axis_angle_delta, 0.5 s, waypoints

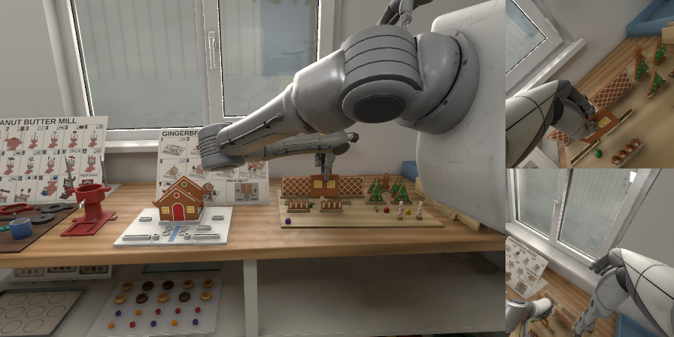R 539 -56 1395, 17 28 -94, 98 4 19, 104, tips 9 -10 133, 25 112 135, 7 113 135, -11 113 131. L 619 75 966, 5 -1 -100, -94 34 -5, 2, tips 17 -40 134, 25 -58 135, 6 -57 136, -11 -45 62. Base. Camera -308 477 1281, 95 -15 -27, -16 -99 -2

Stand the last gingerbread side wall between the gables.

right position: 0.0 0.2 0.0; rotation: -0.99 -0.15 -0.06 0.1
left position: 0.0 12.2 3.0; rotation: -0.04 0.08 -1.00 21.8; gripper: 0.0; thumb: 0.0 -1.5 -0.5; index: -0.1 0.6 -0.2; middle: -0.1 0.7 -0.4; ring: 0.0 -0.1 -0.1
base: 0.0 0.0 0.0
